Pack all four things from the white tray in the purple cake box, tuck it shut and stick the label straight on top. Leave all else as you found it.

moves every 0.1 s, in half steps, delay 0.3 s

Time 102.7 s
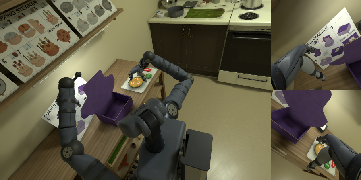C544 R465689463500600500408500538096t515488623i521606624m504606625r487607622l472604602e547693450 L368662403500600500592500462096t515512623i521394624m504394625r487393622l472396602e400650322

hold
L508510482e481504477
L519530456e457506439
L530550429e443508408
L539562410e445508393
R500498497 L544568403e454508390
L545572401e466502390
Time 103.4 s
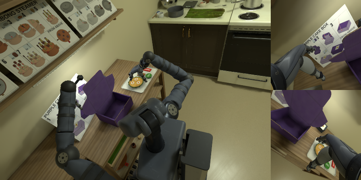C544 R465689463500600500408500538096t515488623i521606624m504606625r487607622l472604602e547694450 L371666397499600500592501462096t515512623i521394624m504394625r487393622l472396602e396651316

L541564411e477504407
L534552425e485512430
L522534453
L509514481
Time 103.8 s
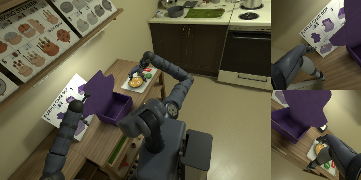C544 R465689463500600500408500538096t515488623i521606624m504606625r487607622l472604602e547693450 L380681377499600501592501462096t515512623i521394624m504394625r487393622l472396602e386652293

hold
hold
hold
hold
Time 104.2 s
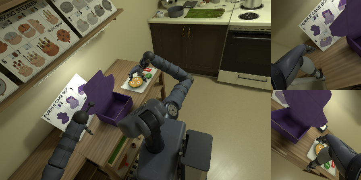C544 R465688462500600500408500538096t515488623i521606624m504606625r487607622l472604602e546694450 L384687369500600500592500462096t515512623i521394624m504394625r487393622l472396602e384655283

hold
R500492500e501492499 L500492500e500492500
R500480500e501480499 L500480500e500480500
R500468500e500466500 L500468500e500468500
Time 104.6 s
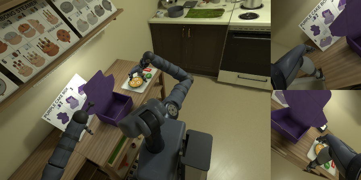C544 R465688462500600500408500538096t515488623i521606624m504606625r487607622l472604602e546694450 L384687369500600500592500462096t515512623i521394624m504394625r487393622l472396602e384654283

R501456499e499460501 L501458499e500460500
R500446500e496454504 L500448500e501454501
R500450500e497454503 L500450500e501456501
R500458500e499460501 L500458500e500460500
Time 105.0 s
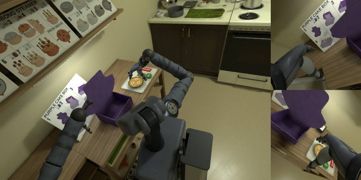C544 R465685463500600500408500538096t515488623i521606624m504606625r487607622l472604602e546690450 L384683369500600500592500462096t515512623i521394624m504394625r487393622l472396602e384651283

R500460500e500462500 L501462499e500460500
R500458500e500460500 L500460500e500458500
R501462499e501460499 L499460499e499460499
R501462499e501460499 L499460499e499460499
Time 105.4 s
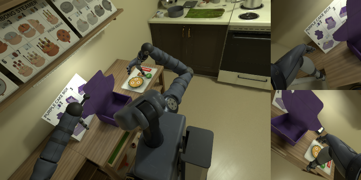C544 R465674463500600500408500538096t515488623i521606624m504606625r487607622l472604602e546680451 L384672369500600500592500462096t515512623i521394624m504394625r487393622l472396602e384641283

R500456500e500456500 L501456499e500458500
R499456499e500456500 L500456500e500456500
R499456499e500456500 L500456500e500456500
R500458500e501458499 L500460500e500458500
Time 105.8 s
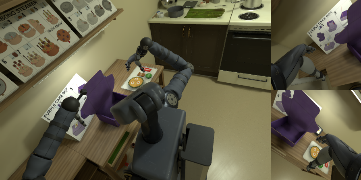C544 R465664463500600500408500538096t515488623i521606624m504606625r487607622l472604602e546671451 L384663369500600500592500462096t515512623i521394624m504394625r487393622l472396602e384632283

R500460500e501458499 L500460500e500458500
R500460500e501458499 L500460500e500458500
R500464500e503460497 L500464500e499460499
R500474500e504470496 L501474499e499468499
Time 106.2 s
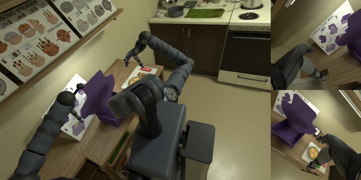C544 R465655463500600500408500538096t515488623i521606624m504606625r487607622l472604602e546662451 L384653369500600500592500462096t515512623i521394624m504394625r487393622l472396602e384623283

R501488499e503486497
Re501496499 L499496499
hold
hold
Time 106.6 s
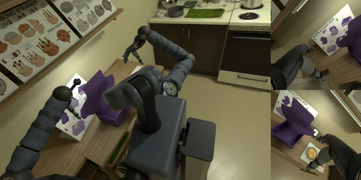C544 R465649463500600500408500538096t515488623i521606624m504606625r487607622l472604602e546654450 L384647369500600500592500462096t515512623i521394624m504394625r487393622l472396602e384615283

hold
hold
R500498500 B500500498
B500500493
B500500486
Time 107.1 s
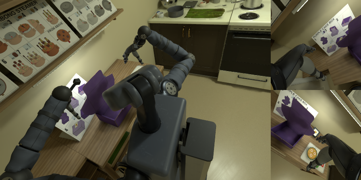C544 R465649462500600500408500538096t515488623i521606624m504606625r487607622l472604602e547654450 L384647369500600500592500462096t515512623i521394624m504394625r487393622l472396602e384614283

L501500501 B500500479
B500500472
B500500466
R503500500 L501498501 B500500461
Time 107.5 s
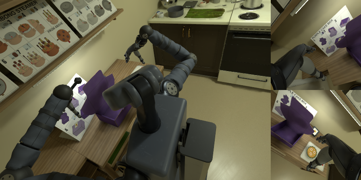C544 R469649463500600500409500541096t515488623i521606624m504606625r487607622l472604602e549653449 L385647372500600500591500459096t515512623i521394624m504394625r487393622l472396602e383614285

B500500456
B500500450
B500500445
L501500501 B500500440
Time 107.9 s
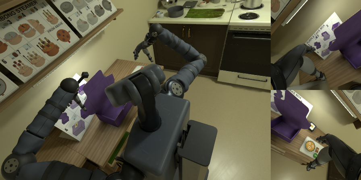C544 R484649466500600500413500550096t515488623i521606624m504606625r487607622l472604602e561654444 L391647384500600500587500450096t515512623i521394624m504394625r487393622l472396602e380614296

B500500436
R501498499 B500500432
B500500428
B500500424
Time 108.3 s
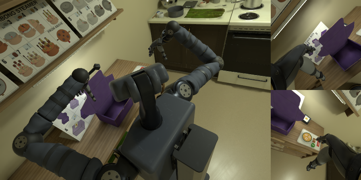C544 R508649466500600500423500564096t515488623i521606624m504606625r487607622l472604602e580654432 L403647401500600500577500436096t515512623i521394624m504394625r487393622l472396602e378614316

R501500499 B500500421
B500500419
B500500416
L501498499 B500500415
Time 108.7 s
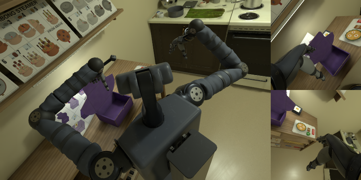C544 R540648461500600500439500579096t515488623i521606624m504606625r487607622l472604602e602654413 L423647420500600500561500421096t515512623i521394624m504394625r487393622l472396602e380614342

B500500413
B500500413
B500500412
B500500413
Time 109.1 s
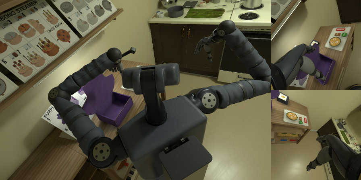C544 R569649449500600500457500590096t515488623i521606624m504606625r487607622l472604602e621654385 L446647434500600500543500410096t515512623i521394624m504394625r487393622l472396602e389614370

B500500413
L499500499 B500500415
B500500416
B500500419
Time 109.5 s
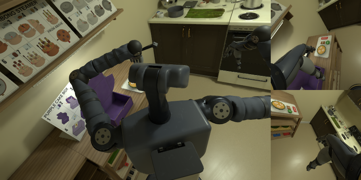C544 R603649423500600500485500599096t515488623i521606624m504606625r487607622l472604602e633654351 L481647445500600500515500401096t515512623i521394624m504394625r487393622l472396602e405614397

B500500421
B500500424
B500500427
B500500432
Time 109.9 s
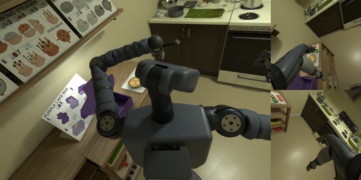C544 R625649395500600500509500600096t515488623i521606624m504606625r487607622l472604602e637654317 L512647445500600500491500400096t515512623i521394624m504394625r487393622l472396602e427614418

B500500436
B500500441
B500500445
B500500451
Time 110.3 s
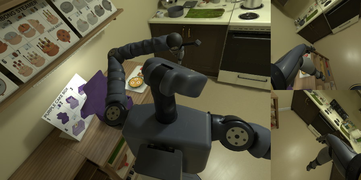C544 R638649367500600500530500595096t515488623i521606624m504606625r487607622l472604602e633654288 L538647440500600500470500405096t515512623i521394624m504394625r487393622l472396602e449614432

L499500501 B500500456
R500498503 B500500462
L497500503 B500500467
B500500474
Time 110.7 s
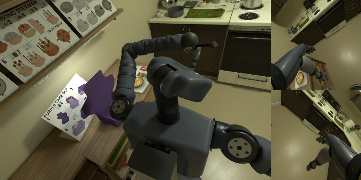C544 R643649344500600500545500589096t515488623i521606624m504606625r487607622l472604602e625654266 L556647432500600500455500411096t515512623i521394624m504394625r487393622l472396602e468614438

R499500501 L497500500 B500500480
B500500486
R497500503 B500500493
L499500501 B503500498
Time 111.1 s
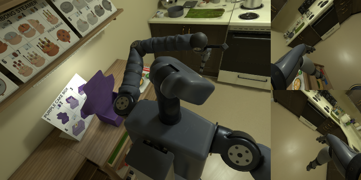C544 R645648332500600500553500585096t515488623i521606624m504606625r487607622l472604602e619653254 L566647427500600500447500415096t515512623i521394624m504394625r487393622l472396602e480614441

B511500500
B522500501
B534500501
B545500501
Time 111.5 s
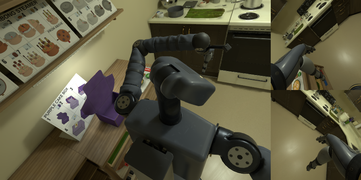C544 R645648329500600500555500584096t515488623i521606624m504606625r487607622l472604602e618653251 L568646426500600500446500416096t515512623i521394624m504394625r487393622l472396602e483614442

B554500500
R504502504 B560500500
L500500503 B564500500
B567500500
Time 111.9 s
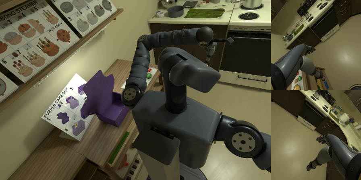C544 R653648343500600500554500584096t515488623i521606624m504606625r487607622l472604602e625653263 L576647439500600500446500416096t515512623i521394624m504394625r487393622l472396602e490614453

B567500500
B564500500
B559500501
B553500501
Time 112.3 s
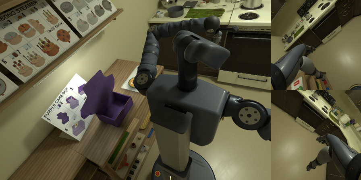C544 R669649366500600500554500584096t515488623i521606624m504606625r487607622l472604602e640653285 L591647463500600500446500416096t515512623i521394624m504394625r487393622l472396602e505614476

B544500500
B533500500
B521500500
B510500500
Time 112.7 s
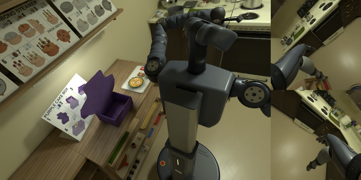C544 R681649385500600500554500584096t515488623i521606624m504606625r487607622l472604602e654653307 L603647482500600500446500416096t515512623i521394624m504394625r487393622l472396602e518614497

B502500502
B499500508
B499500515
B500500521
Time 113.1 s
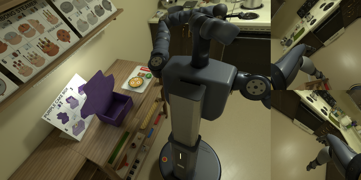C544 R687649394500600500554500584096t515488623i521606624m504606625r487607622l472604602e659653315 L609647491500600500446500416096t515512623i521394624m504394625r487393622l472396602e524614505

R501500507 B500500526
B500500532
L497500500 B500500538
L496498498 B500500544
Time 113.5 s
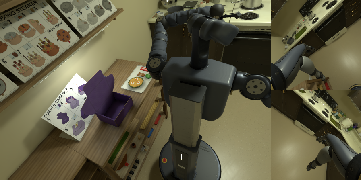C544 R686649400500600500550500586096t515488623i521606624m504606625r487607622l472604602e662653320 L604647493500600500450500414096t515512623i521394624m504394625r487393622l472396602e519614505

B500500549
R498500504 B500500554
B500500559
L499500501 B500500563
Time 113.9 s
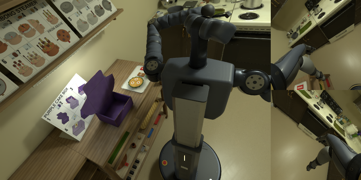C544 R683648417500600500540500592096t515488623i521606624m504606625r487607622l472604602e668653333 L590647499500600500460500408096t515512623i521394624m504394625r487393622l472396602e506614502

L497500500 B500500567
B500500571
B500500575
B500500578
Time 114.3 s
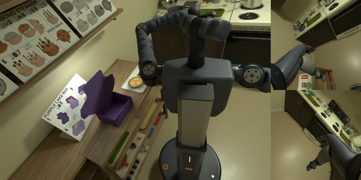C544 R675649442500600500523500597096t515488623i521606624m504606625r487607622l472604602e675653356 L569647507500600500477500403096t515512623i521394624m504394625r487393622l472396602e487614494

B500500580
B500500582
B500500585
B500500586
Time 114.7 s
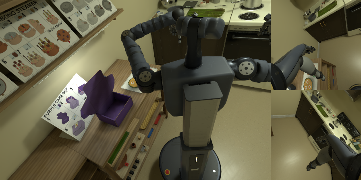C544 R659649471500600500500500600096t515488623i521606624m504606625r487607622l472604602e678653386 L541647510500600500500500400096t515512623i521394624m504394625r487393622l472396602e464615480

R497498500 B500500587
B500500588
R499500499 B500500588
B500500587
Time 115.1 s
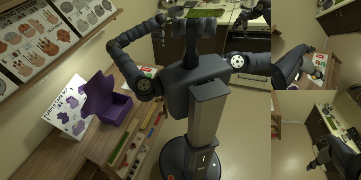C544 R634649497500600500476500597096t515488623i521606624m504606625r487607622l472604602e674653420 L510647506500600500524500403096t515512623i521394624m504394625r487393622l472396602e443615458

B500500586
B500500586
B500500584
B500500581
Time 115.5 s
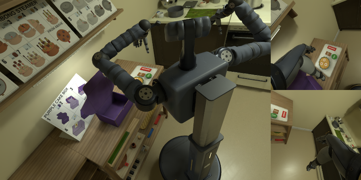C544 R605649515500600500454500589096t515488623i521606624m504606625r487607622l472604602e660653453 L483647496500600500546500411096t515512623i521394624m504394625r487393622l472396602e428615430

B500500579
B500500576
B500500573
B500500568
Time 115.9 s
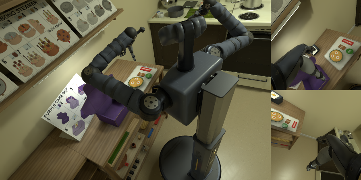C544 R567649528500600500432500573096t515488623i521606624m504606625r487607622l472604602e640653480 L455647476500600500568500427096t515512623i521394624m504394625r487393622l472396602e420615401

B500500564
B500500560
R503500500 B500500556
B500500551
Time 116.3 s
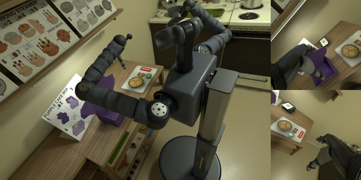C544 R536649530500600500418500557096t515488623i521606624m504606625r487607622l472604602e617653500 L438647456500600500582500443096t515512623i521394624m504394625r487393622l472396602e419615374

B500500545
B500500540
B500500534
L501500501 B500500528
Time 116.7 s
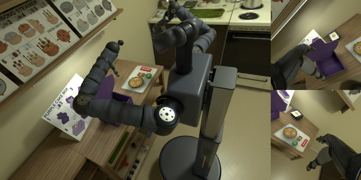C544 R513649528500600500410500543096t515488623i521606624m504606625r487607622l472604602e596653511 L428647438500600500590500457096t515512623i521394624m504394625r487393622l472396602e423615354

R503498500 B500500522
B500500517
R503500500 L501498501 B500500511
hold
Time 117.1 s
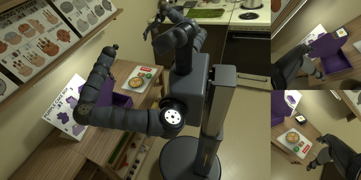C544 R499649524500600500406500534096t515488623i521606624m504606625r487607622l472604602e583653516 L423647427500600500594500466096t515512623i521394624m504394625r487393622l472396602e427615342

L501500501
R501500501
hold
hold
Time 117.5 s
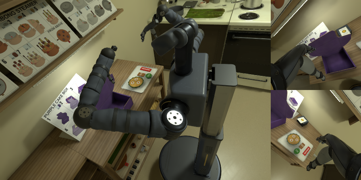C544 R496648523500600500405500531096t515488623i521606624m504606625r487607622l472604602e578653517 L422647424500600500595500469096t515512623i521394624m504394625r487393622l472396602e428614338

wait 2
Ri501500500r500492501l500499501
Ri502500500m501500500r500462496l502480507
Rm502500500r502437471l505448498
Ri502500500m502500500r502445450l507437472
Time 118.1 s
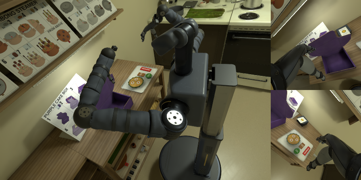C544 R496649524500600500405500531096t515488623i521606624m504606625r487607622l472604602e578653517 L422647424500600500595500469096t515512623i521394624m504394625r487393622l472396602e428615338

Rr502472451l505457452
Rr501494471l503484462
Rl500501482
Rr500501497l500501495
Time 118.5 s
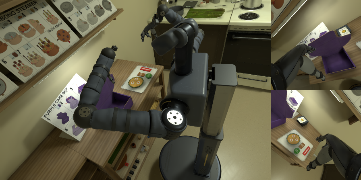C544 R496649524500600500405500531096t515488623i523605624m506606625r489545596l476554601e579653517 L422647424500600500595500469096t515512623i521394624m504394625r487393622l472396602e428615339

Rr500501499l500501497
Re487510504
Re483516505
Re483518505
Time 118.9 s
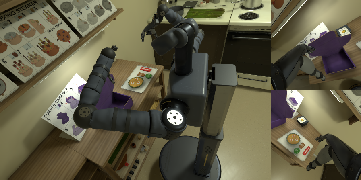C544 R496649524500600500405500531096t515488623i524605624m506606625r490540567l478539562e579653517 L422647424500600500595500469096t515512623i521394624m504394625r487393622l472396602e428615339

Re483518505
Re480518505
Re480516505
Re480516505
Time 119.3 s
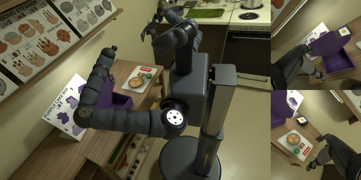C544 R496649524500600500405500531096t515488623i524605624m506606625r490541567l478539560e576656518 L422647424500600500595500469096t515512623i521394624m504394625r487393622l472396602e428614338

Re477518505
Re479518503
Re476518503
R496516504500492500500t500508501i500489501m500492500 L489508488507502496500
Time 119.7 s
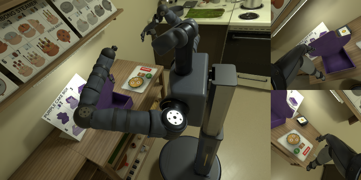C544 R496649524500600500405500531096t515488623i524605624m506606625r490541567l478539560e572660519 L422647424500600500595500469096t515512623i521394624m504394625r487393622l472396602e428615338

R487544515500476500500t500512501i500485501m500488500 L467520467520504492500
R478574523500460500500t500512501i500486500m500488500 L444532445533506486500
R469594528500450500500t500512500i500489500m500488500 L427542429542510481500
R466606534500444500500t500513500i500489500m500488500 L418548423548512478500
